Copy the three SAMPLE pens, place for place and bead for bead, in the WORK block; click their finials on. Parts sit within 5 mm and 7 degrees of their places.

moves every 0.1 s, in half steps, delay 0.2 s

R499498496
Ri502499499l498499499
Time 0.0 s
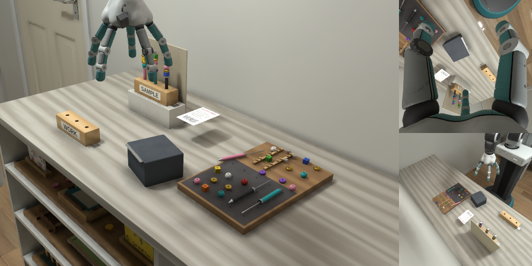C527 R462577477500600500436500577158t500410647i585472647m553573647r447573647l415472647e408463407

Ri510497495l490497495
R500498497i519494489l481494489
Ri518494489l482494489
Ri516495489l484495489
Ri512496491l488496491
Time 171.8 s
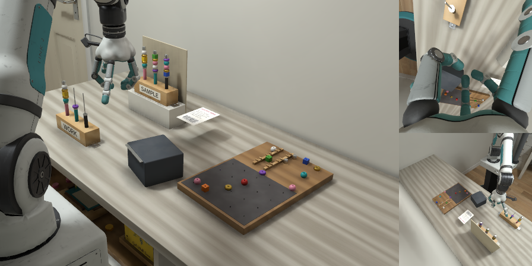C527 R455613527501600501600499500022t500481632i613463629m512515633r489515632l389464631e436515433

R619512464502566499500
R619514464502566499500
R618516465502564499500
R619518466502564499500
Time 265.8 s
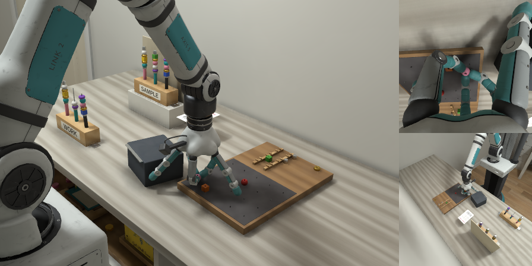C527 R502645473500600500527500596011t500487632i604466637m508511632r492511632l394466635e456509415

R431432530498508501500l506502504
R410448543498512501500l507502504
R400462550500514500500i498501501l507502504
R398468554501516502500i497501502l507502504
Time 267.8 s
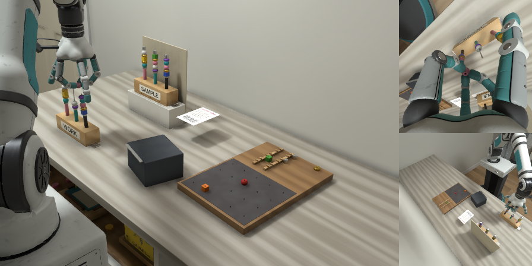C527 R413615540500600499570501571011t500487632i595469643m508511631r492511632l411471645e422524444

R497498502
hold
hold
hold
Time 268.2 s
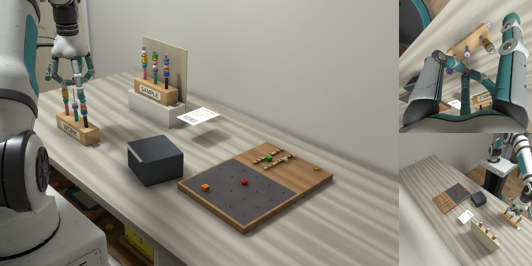C527 R410615544500600500571500570011t500487632i595469643m508511631r492511632l411471645e421526445

R497500500
R496504501
R496508501
R497508502
R498506501
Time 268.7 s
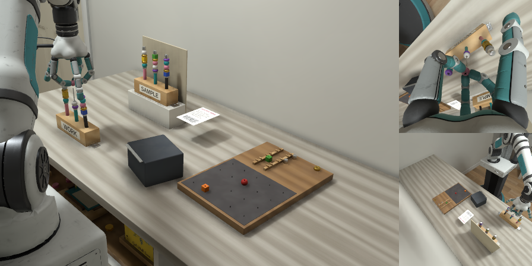C527 R409616544500600500571500570011t500487632i595469643m508511631r492511632l411471645e421527446

R499508498
R499508496
R500504497
R500500497
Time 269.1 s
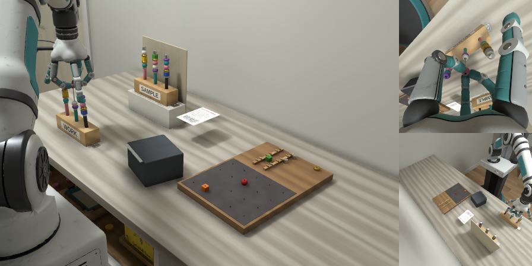C527 R409619545500600500571500570011t500487632i595469643m508511631r492511632l411471645e421528447

hold
hold
R500512497
R500526497
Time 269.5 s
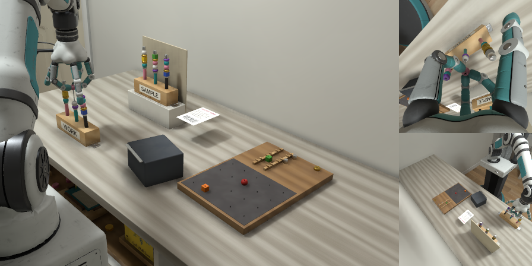C527 R409619545500600500571500570011t500487632i595469643m508511631r492511632l411471645e421528447

R500532497
R500528497
R499522496
R499514496
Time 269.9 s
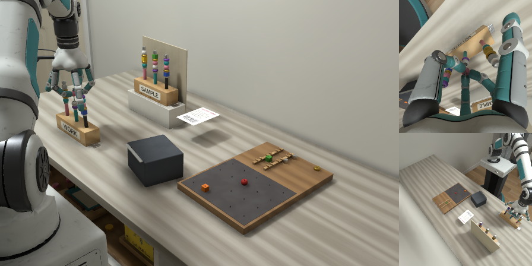C527 R409626545500600500571500570011t500487632i595469643m508511631r492511632l411471645e420530449

R500506497
R500500497
hold
hold
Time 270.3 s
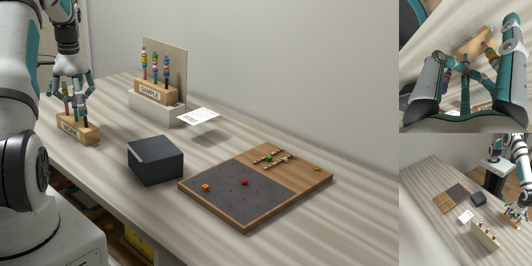C527 R409628545500600500571500570011t500487632i595469643m508511631r492511632l411471645e420530449

Rt500503498m499498499r502498498
Rt500501500m500499500r500499500
Rt500499500m500501500r500501500
Rm500501500r499501500
Rt500499499m501501499
Rt500499499m501501499r499501499
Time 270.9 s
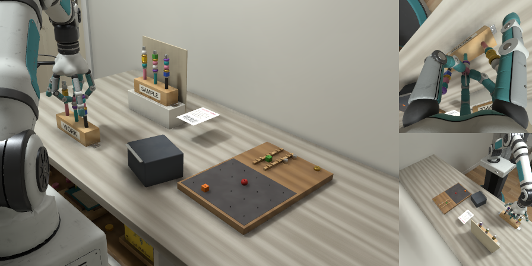C527 R409628545500600500571500570014t500486632i595469643m509512632r491512632l411471645e420530449

Rt500496499m502503499r498502499
Rt500497500
Ri506498496m501502501r499502501l492498496
Rt500499501i509497493l487496493
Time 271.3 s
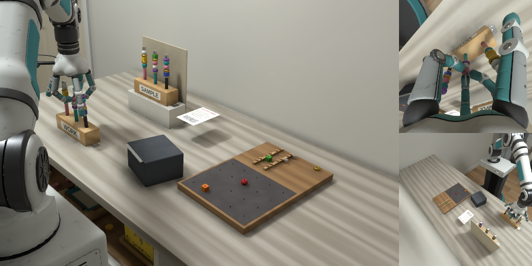C527 R409628545500600500571500570019t500483631i595469643m510514631r490513631l411471645e420530449

Rt500499501i513496490l487496492
Ri512496491l487496491
Ri509497493r500501500l489496491
hold
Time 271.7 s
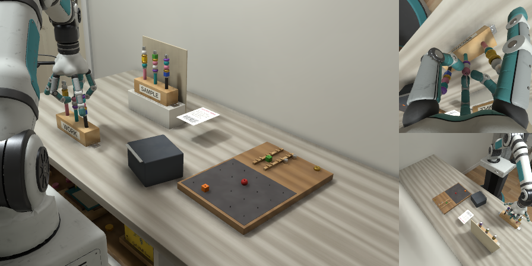C527 R409628545500600500571500570021t500482632i607465634m511515632r489515633l397467637e420530449

Ri502499498l494498495
R500488497
R500470497i501500499
R504444495
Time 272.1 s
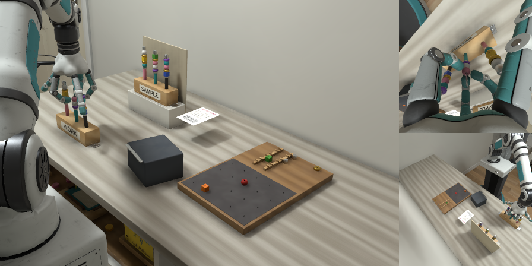C527 R409628545500600500571500570022t500481632i612464630m511515632r489515632l389464630e420530449

R510418493i503499497
R538422485500504500500
R582454473500508500500
R612482464499512498500
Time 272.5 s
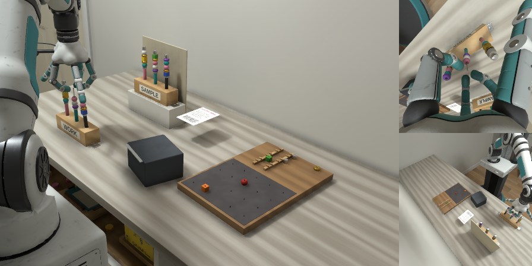C527 R413613543500600500572500569022t500481632i611464631m511515632r489515632l387463629e422524444

R620494461499512498500
R620500461502512499500
R620504461502512499500
R618506462500512497500
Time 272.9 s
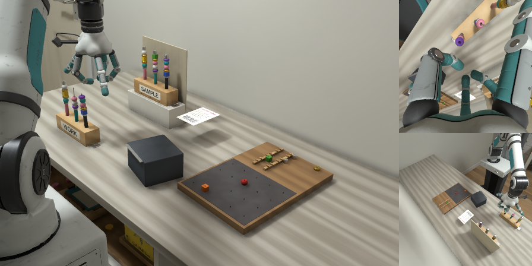C527 R439611535500600501578499562022t500481632i612464630m511515632r489515633l387463629e432518437

R618508462500512497500
R618510462500512497500
R618512459500514497500
R617512460502512499500
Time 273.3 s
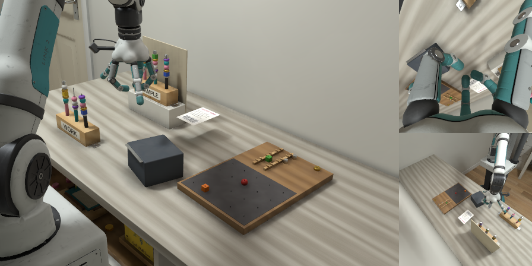C527 R462613528501600501583499556022t500481632i612464630m511515632r489515633l387463629e441516433

R618514462502512499500
R618516462500512497500
R618516462500512497500
R617518460502512499500
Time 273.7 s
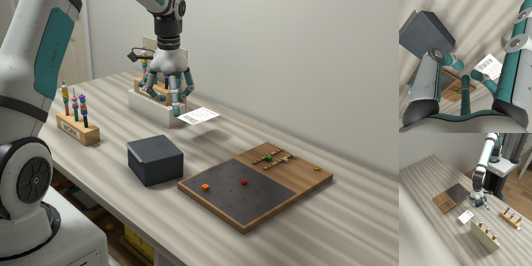C527 R488617520502600502588498547022t500481632i612464630m511515632r489515633l387463629e451517431

R617520460502512499500
R616522463500512497500
R616522463500512497500
R615524461502512499500
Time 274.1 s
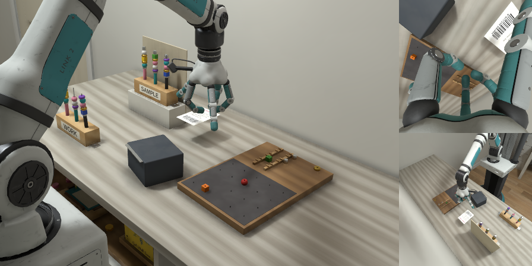C527 R514622512502600502592497539022t500481632i612464630m511515632r489515633l387463629e462522431

R615526461502512499500
R615528461500512497500
R614530463500512497500
R614532463503512498500
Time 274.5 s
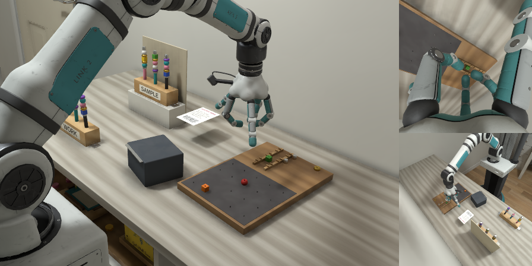C527 R540628504503600502595497531022t500481632i612464630m511515632r489515633l387463629e476531431

R614536463503512498500
R608538465502512499500
R595536468500510497500
R576530475500508497500
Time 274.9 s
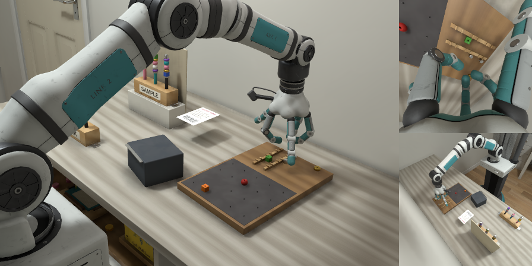C527 R566636496503600503598496522022t500481632i612464630m511515632r489515633l387463629e490546431

R553522481
R529514489502502499500
R511504495
hold
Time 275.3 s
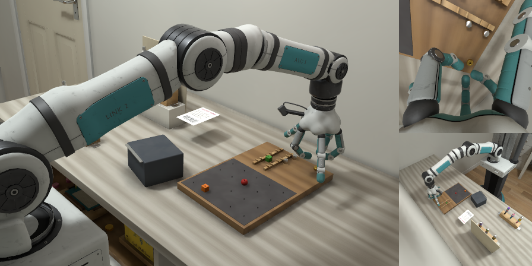C527 R581642491504600503599496517022t500481632i612464630m511515632r489515633l387463629e497560430

hold
hold
hold
hold
R497498500
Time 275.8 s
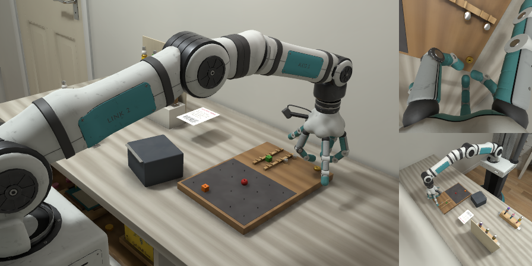C527 R582642491504600503599495516022t500481632i612464630m511515632r489515633l387463629e497560430

hold
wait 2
R502512503
R504526509
R503530508
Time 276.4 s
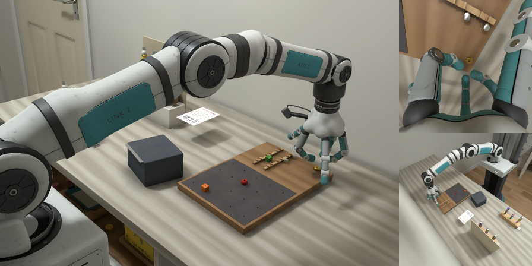C527 R582643491505600503599495516022t500481632i612464630m511515632r489515633l387463629e497562431

R501526504
R500524500
R500520500500500500500
R499510498
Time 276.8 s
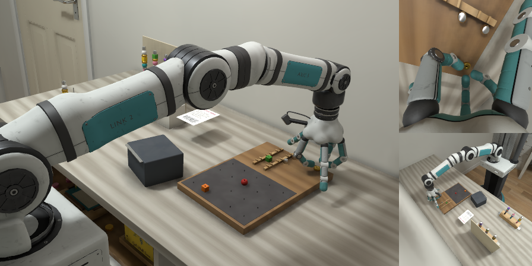C527 R582649493504600503599495517022t500481632i612464630m511515632r489515633l387463629e498568432

hold
hold
hold
Rt500503500i501500499m498498500r502497500
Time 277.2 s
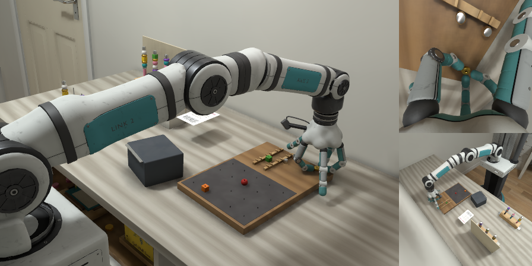C527 R582652493504600503599495517022t500481632i612464630m511515632r489515633l387463629e499569432

Rt500505500m497496500r503496500
hold
Rt500501500m500499500r500499500
Rt500502498i501500499m499498498r501497498l502501502
Ri499500501l506502505
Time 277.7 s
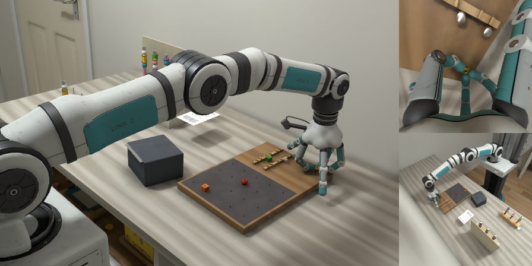C527 R582652493504600503599495517014t500485633i611464631m509512633r491512633l387463629e499569432

R498490497t500503498i498501502m498498498r502497498
R498472497i498501502l506502505
R486456495i497501502m498498499l505502504
R464448491500498500500t500503498i495501504m498497498r503498498l506502505
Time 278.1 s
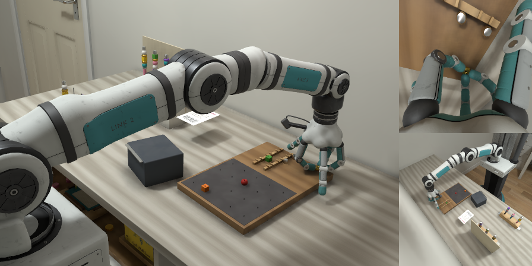C527 R582649493504600503599495517013t500486632i609465633m509512632r491511632l393465634e498567432

R445444488500496500500i495501504l506502504
R428448485500494500500t500504498i494502505m497497498r503497498l506502504
R415454485498492501500m497496497r503497497l507502504
R401456485498490501500t500505497m496496497r503496497l507502504
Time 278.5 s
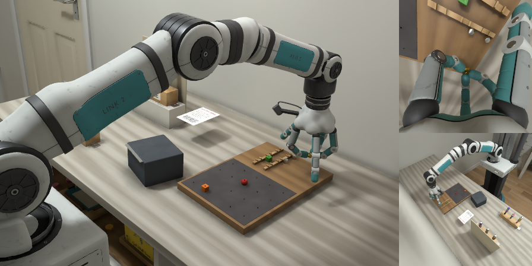C527 R571638491505600503598495519013t500486632i603466637m509512632r492511632l400468639e491546429

R389456486498490501500m496495496r504495496l507502504
R380458488498490501500l507502503
R380460490500490503500l505502503
R379464496500488503500r504496496
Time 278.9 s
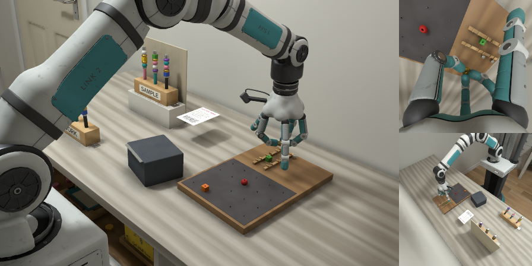C527 R544628488505600503596495528012t500487632i600468640m509512632r492511632l409470644e475525424

R379466503498488501500
R377468507498488501500
R378470512500488503500
R378472516500488503500
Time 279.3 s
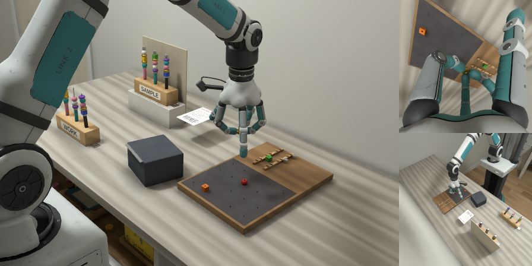C527 R520621489504600503593495535012t500487632i600468640m509512632r492511632l411471645e459512418

R380474518500488503500
R379476523500488503500
R381478529498488501500
R381480536498488501500
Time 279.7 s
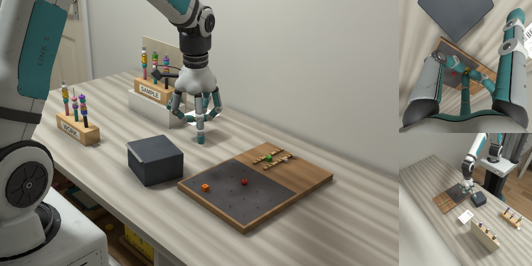C527 R493616494504600504590495544012t500487632i600468640m509512632r492511632l411471645e446506413

R383482542500488503500
R385486546500486503500
R386486547500486503500
R387488552501488502500
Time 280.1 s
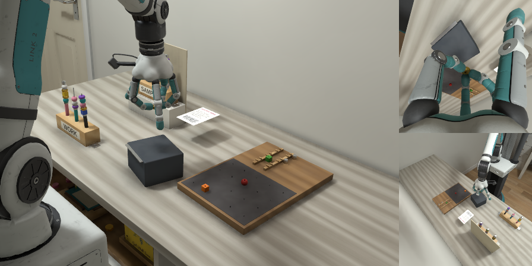C527 R467613504503600503585496552012t500487632i600468640m509512632r492511632l411471645e438505414

R389492558501488502500
R391496561500488503500
R395498566500488503500
R398502571501488502500
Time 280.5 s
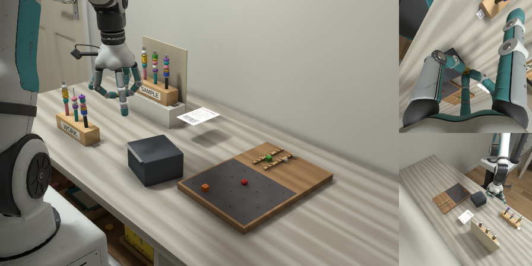C527 R442611517502600502580497560012t500487632i600468640m509512632r492511632l411471645e432508422

R402508573501488502500
R408512571501490502500
R418514564501490502500
R436514551501492502500
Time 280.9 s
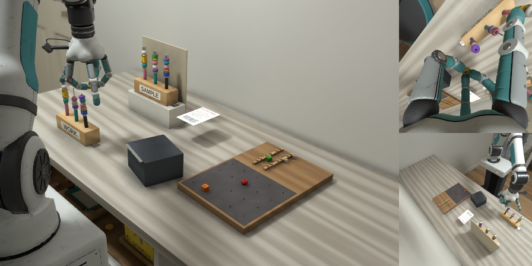C527 R421613533502600502574497567012t500487632i600468640m509512632r492511632l411471645e425516436

R457510536t500504497m495496495
R477504519503498500500
hold
R499498498
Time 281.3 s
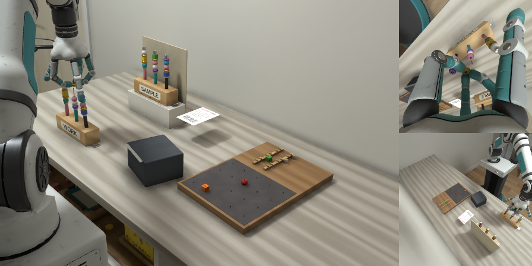C527 R410616543501600502572497570012t500486632i600468640m509512632r492511632l411471645e421524443

hold
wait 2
R502498496
hold
R502498496
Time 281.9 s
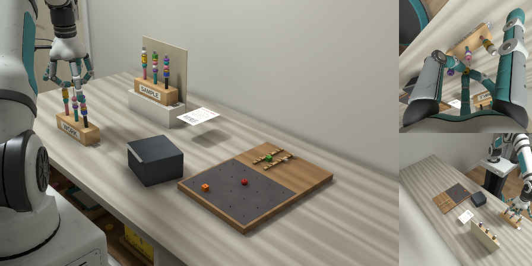C527 R410616543501600503572497570012t500486632i600468640m508512632r492511632l411471645e421524443

hold
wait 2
R499498498
R497500502
R496502505
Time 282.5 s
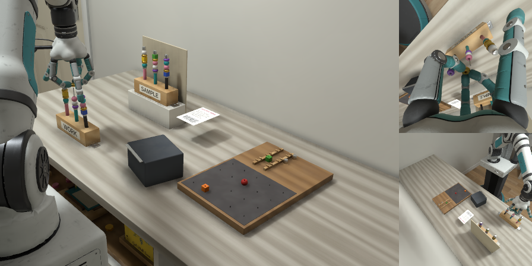C527 R410616543501600503572497570012t500486632i600468640m508512632r492511632l411471645e421524443

R497504507
R496504505
R497506502
R498506501
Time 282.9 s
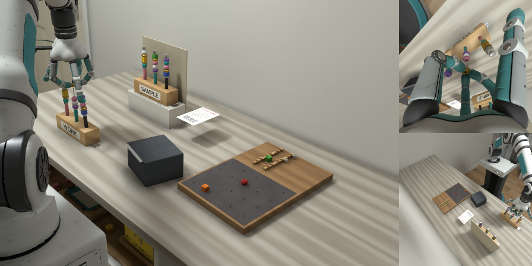C527 R409617545501600503572497570012t500486632i600468640m508512632r492511632l411471645e420525445

R500508500
R500506497
hold
Rm495496495r505497495
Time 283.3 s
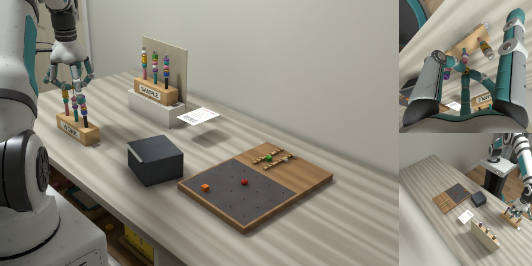C527 R409619545501600503572497570012t500486632i600468640m508512632r492511632l411471645e420526446

hold
hold
R499512496
R499524496
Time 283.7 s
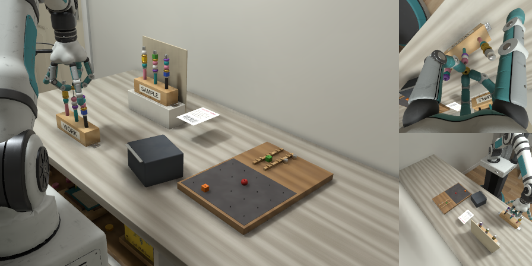C527 R409620545501600503572497570012t500487632i600468640m508512632r492512632l411471645e420526446

R499524496
R501516494
R500508497
hold
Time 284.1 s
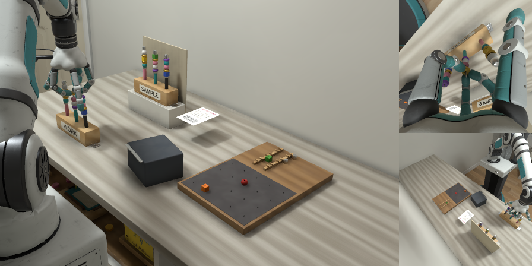C527 R409624545501600503572497570012t500487632i600468640m508512632r492512632l411471645e420527447

R500498497
Rr504496497
hold
Rt500503498m496496497r503497498
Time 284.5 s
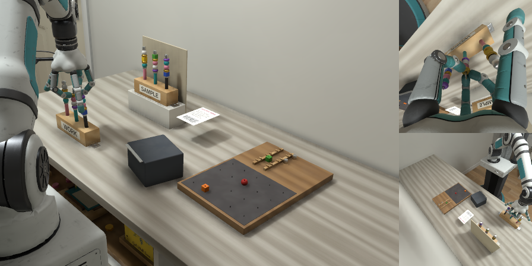C527 R409625545501600503572497570012t500487632i600468640m508512632r492512632l411471645e420528447

Rt500501499m499499499r501499499
Rt500499500m501500500r500500499
Rm501501500r499501500
Rt500499500
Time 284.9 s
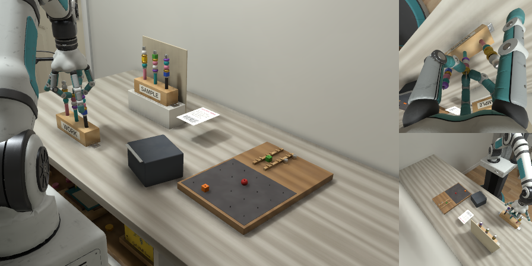C527 R409625545501600503572497570013t500486632i600468640m508512632r492512632l411471645e420528447

Rt500499500m501502500r499502500
Rt500496500i506498495m502502500r498502500l489496493
Rl485495491
Rt500497501i506498495r498502501l485495490
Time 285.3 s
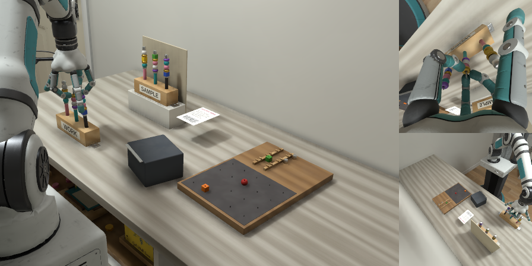C527 R409625545501600503572497570017t500484632i601467639m510514632r491514632l409471645e420528447

Ri509497493l486495490
Rl490497492
Ri506498495m500501500l493498494
hold
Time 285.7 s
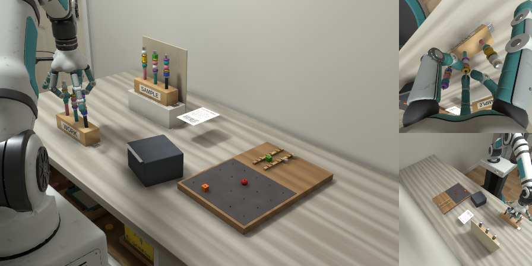C527 R409625545501600503572497570021t500481633i610464632m511515632r489515632l390464632e420528447

Rl496499496
Rl496498496
R500494497
R500478497
R503460498
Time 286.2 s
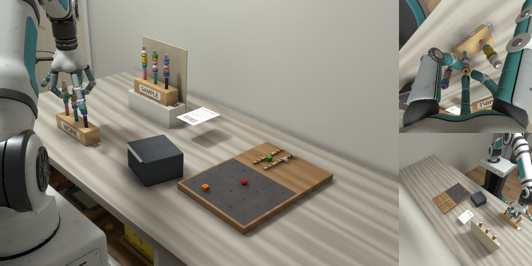C527 R409625545501600503572497570022t500481633i613463629m511515632r489515632l389464631e420528447

R518442494
R539436489
R575454481
R606478473
